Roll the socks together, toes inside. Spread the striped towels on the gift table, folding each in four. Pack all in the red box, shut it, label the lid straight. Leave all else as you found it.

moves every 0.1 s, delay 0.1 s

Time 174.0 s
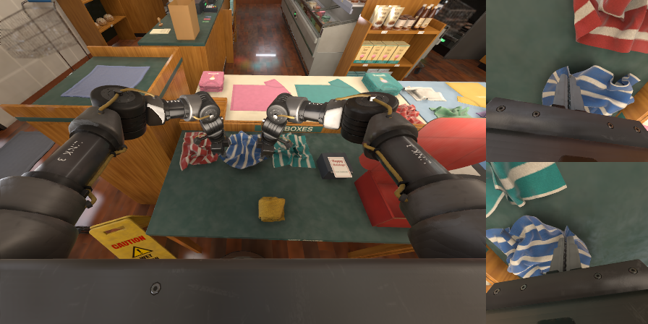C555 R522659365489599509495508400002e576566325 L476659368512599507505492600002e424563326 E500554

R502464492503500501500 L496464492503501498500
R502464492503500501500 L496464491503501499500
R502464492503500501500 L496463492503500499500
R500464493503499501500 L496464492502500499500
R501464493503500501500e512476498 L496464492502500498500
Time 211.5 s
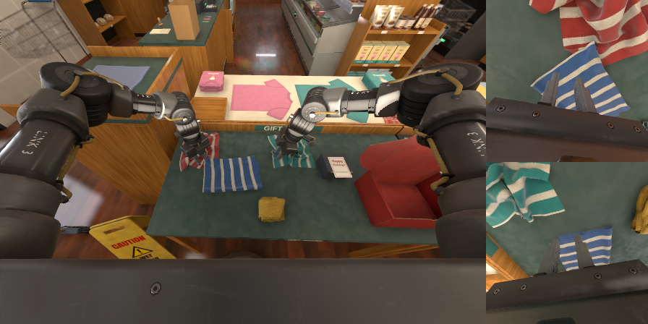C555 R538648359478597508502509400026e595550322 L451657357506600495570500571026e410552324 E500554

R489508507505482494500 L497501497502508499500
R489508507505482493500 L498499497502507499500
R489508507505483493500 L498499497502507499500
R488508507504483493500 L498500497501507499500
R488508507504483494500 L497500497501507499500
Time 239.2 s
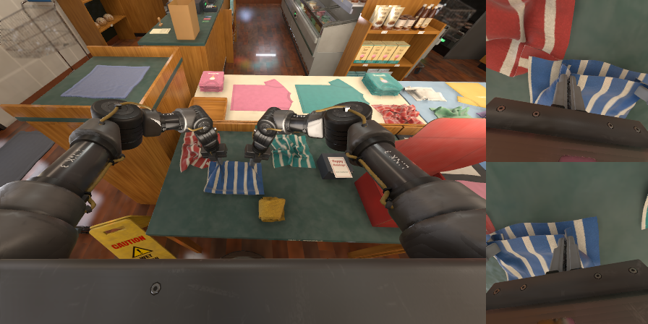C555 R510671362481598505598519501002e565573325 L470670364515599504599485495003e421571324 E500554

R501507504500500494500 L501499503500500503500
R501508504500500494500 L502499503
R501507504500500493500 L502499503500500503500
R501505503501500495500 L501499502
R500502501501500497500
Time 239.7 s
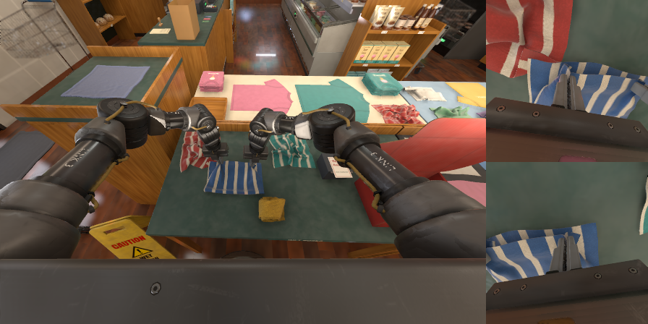C555 R510674364491599504600509501002e555575324 L471670365512599504599489495003e425571325 E500554

hold
hold
hold
hold
R500501500499500500534 L500500500
hold
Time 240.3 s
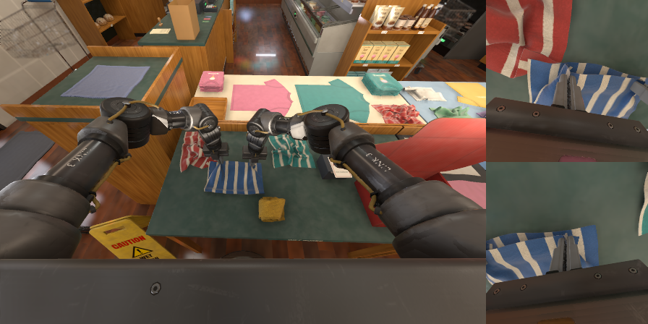C555 R510674365493600505600507501002e553575324 L471670365511599504599490495003e426571325 E500554

R500500499500500500500
hold
hold
R500500500
hold
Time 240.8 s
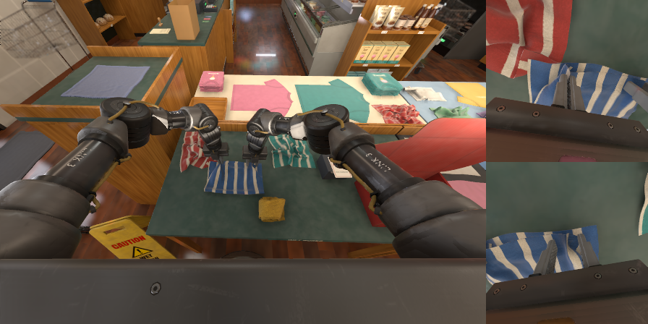C555 R510675364493600505600507501036e553575324 L471670365510599504599490495003e426571325 E500554

hold
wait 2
R502485499
R504470497e516476507
R509457493500501502500e531467509
R515456488500502503500
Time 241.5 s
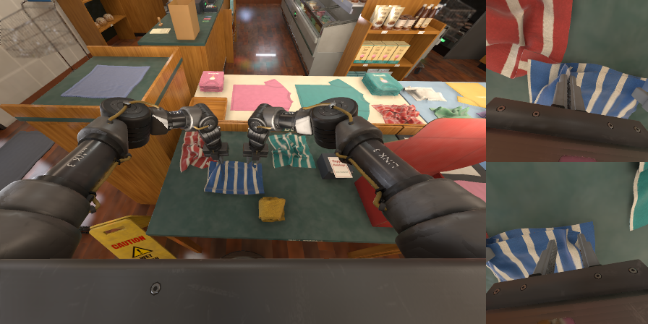C555 R511667364493600505600507501036e556571325 L471670365511599504599490495003e426571325 E500554

R522457484500502504500
R528460481500502505500
R535467476499502505500
R539472474499502505500
R535483476499502504500
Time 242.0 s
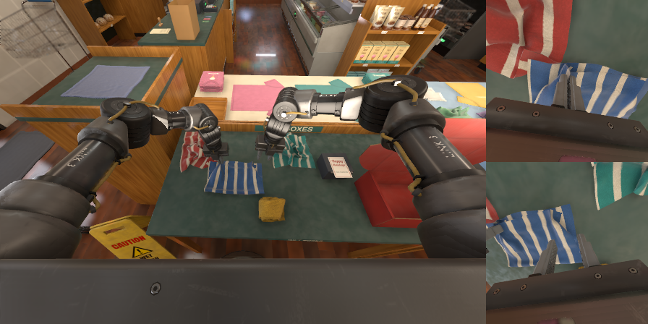C555 R524648355486599506599514498036e581557325 L471670365511599504599490495003e426571325 E500554

R527490481
R515497489499501501500
hold
hold
hold
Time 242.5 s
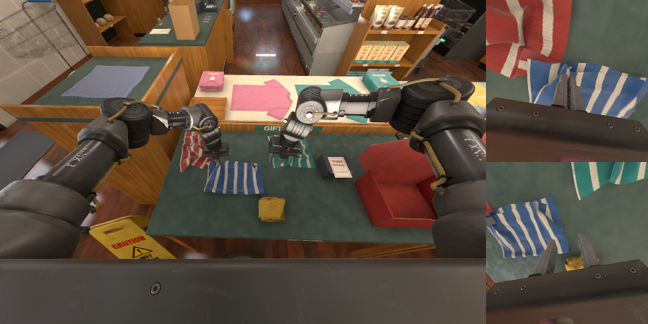C555 R533644348483598506598517496036e597555321 L471670365510599504599490495003e426571325 E500554

hold
hold
L500497500501500503500
L500495500501500507500
L500492500501500512500
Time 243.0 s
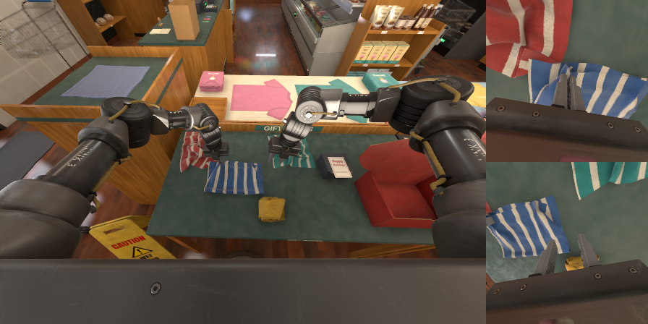C555 R533645348483598506598517496036e597555321 L471670365509599505599491495003e426570325 E500554

L499491500500500516500
L499491500500500518500
L499494500501500518500
L497496500501500518500
L496499500501500517500
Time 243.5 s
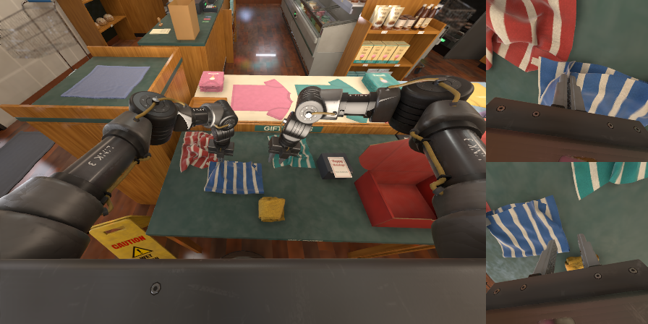C555 R533645348483598506598517496036e597555321 L470666366485599505599515495003e443568325 E500554

L496500500501500517500
L497502500501500517500
L501510500501500514500e558531472
L504515500501501509500e549533471
L505511501e528521480
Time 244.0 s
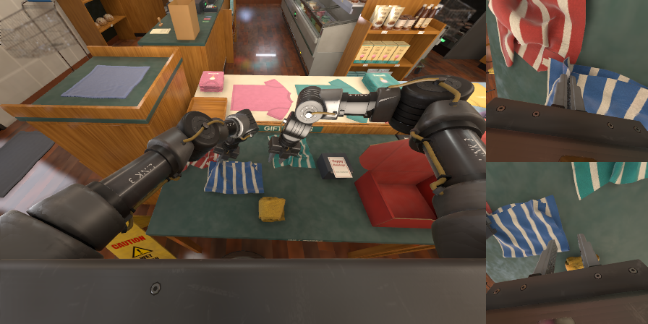C555 R533644348483598506598517496036e597555321 L469668366457590506590543496003e468575317 E500554

hold
hold
hold
hold
hold
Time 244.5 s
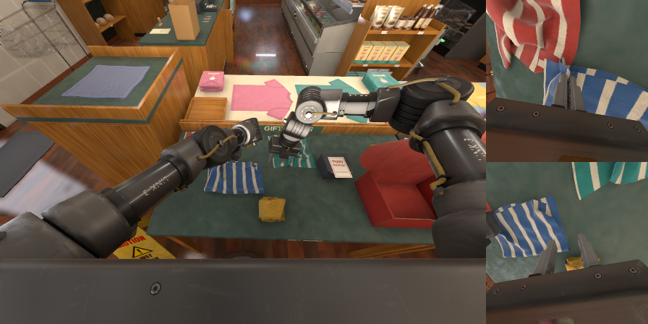C555 R533645348483598506598517496036e597555321 L470670366456589508589545495003e476581312 E500554

L499502498499499497500
L501500498499500493500
L504498500500500488500e452477525
L507496501500500484500
L507498500499500482500
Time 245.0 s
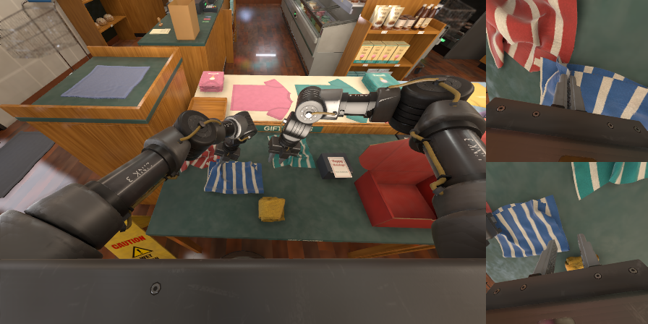C555 R533644348483598506598517496036e597555321 L471670366466594507594535495003e466575318 E500554

L506500500499500482500
L506503499499500482500
L505504500499500483500
L503504499499500486500
R500500500 L502504499499500489500
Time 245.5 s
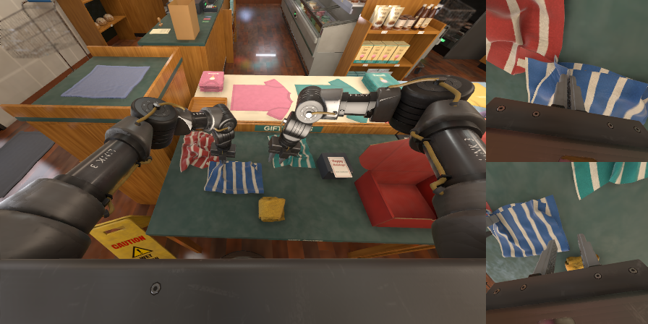C555 R533644348483598506598517496036e597555321 L474670366491599506599509495003e442571325 E500554

hold
hold
hold
hold
hold
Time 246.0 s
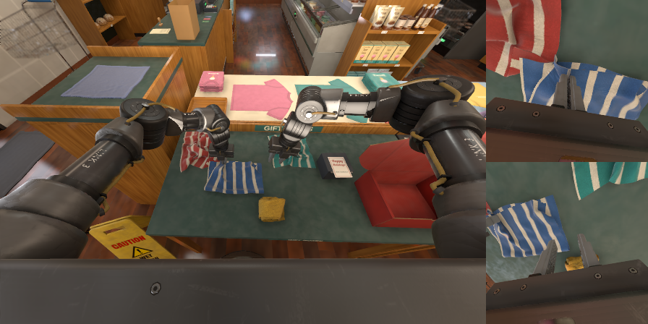C555 R533644348483598506598517496036e597555321 L475671365501600505600499495003e436572325 E500554

hold
L498503500500500500540
L497506501500500500540
L494507501500500500540
L491506501500500500540
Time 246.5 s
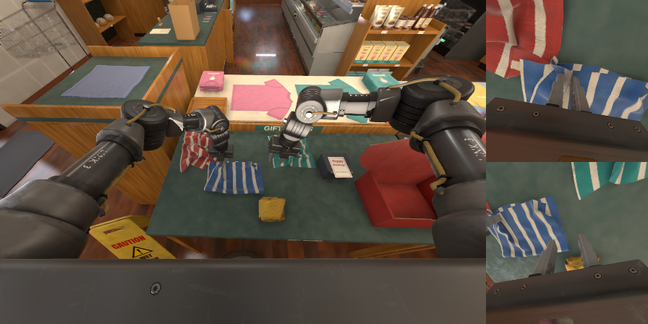C555 R533644348483598506598517496036e597555321 L474673366501600505600500495019e436572325 E500554

L488504500500500500540
L487503500500500500540
L489501500500500500535
L492500501
L496499501
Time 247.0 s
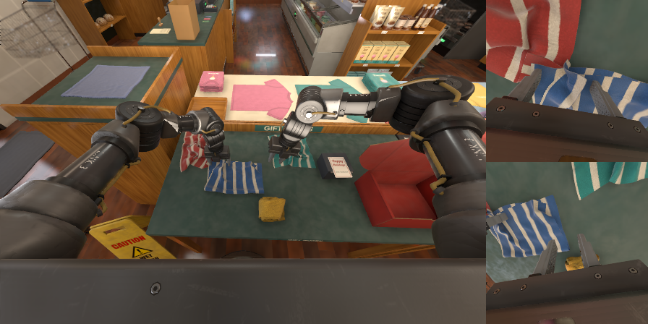C555 R533644348483598506598517496036e597555321 L469675366501600505600500495090e432573325 E500554

hold
hold
hold
L497483497
L494467494
L488461488
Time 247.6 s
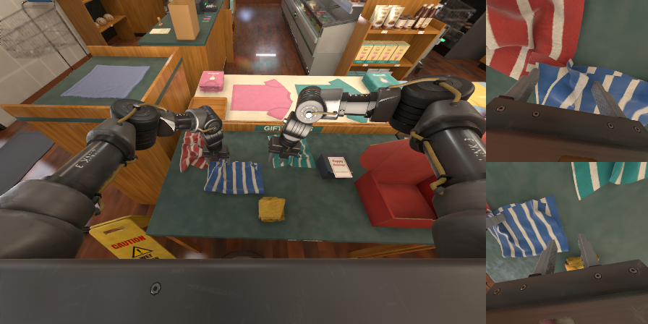C555 R533644348483598506598517496036e597555321 L468673366501600505600500495090e430572325 E500554

L483468480499500500500
L475476471498500500500
L471482466
L478490474
hold
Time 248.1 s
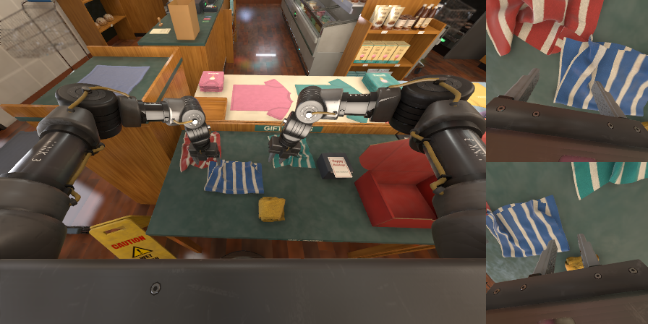C555 R533644348483598506598517496036e597555321 L457658354501600504600500495090e412561324 E500554

hold
hold
hold
hold
R498499494501500499504 L503500501500500500460
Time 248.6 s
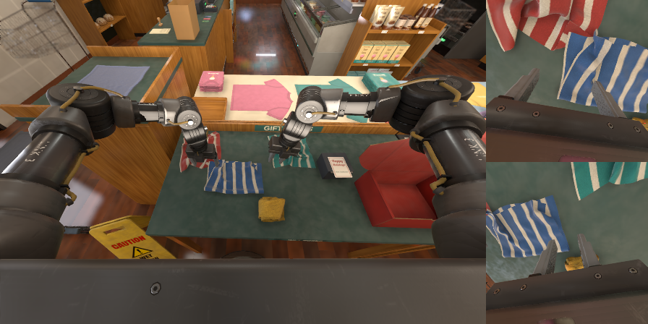C555 R533644348483598506598517496036e597555321 L456657352501600504600500495090e408561323 E500554

R496500489502500499500 L508500503500500500460
R493502484504500498500 L514500506500500500460
R490504481504501498500e492499503 L516501508499500500468
R485506480505501497500 L518502508
R481507482505501497500 L517502508
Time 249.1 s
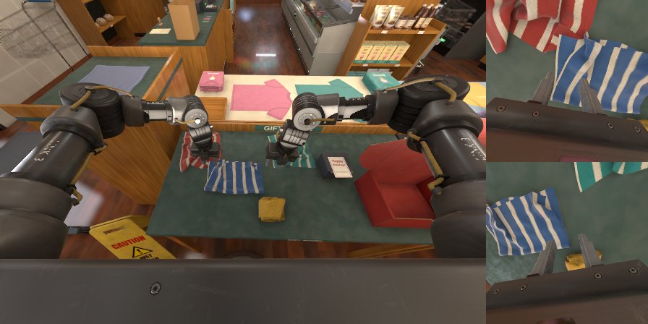C555 R530645342486598511599515496040e596555322 L461657355501600503600500495040e413561324 E500554

R477509483505500497500 L518503508
R476510484505500497500 L519503508
R475512487505501497500 L519504508
R473512489505501497500 L519505508
R471513491504501497500 L519506507
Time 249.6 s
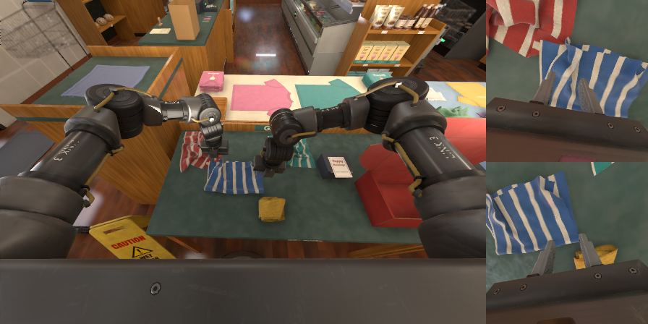C555 R519650334491598520599510496040e582558325 L471659359501600503600500495040e424563326 E500554

R470514493504500497500 L519506507
R467518495504500496500 L519509508501500500500
R463523496505500496500 L520513508
R458529497505500496500 L521518507
R456531498504500496500 L519521507
